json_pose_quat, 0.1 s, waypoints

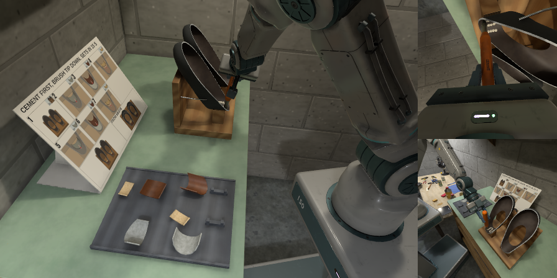R 249 -475 205, -11 -71 -69, 94 -31 16, 25. Camera 501 311 665, -17 -73 -66, -98 19 4
{"arm": {"position": [0.249, -0.475, 0.205], "rotation": [0.287, 0.763, 0.513, -0.268], "gripper": 0.025}}

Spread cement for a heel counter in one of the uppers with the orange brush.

{"arm": {"position": [0.256, -0.468, 0.209], "rotation": [0.281, 0.765, 0.515, -0.266], "gripper": 0.000}}
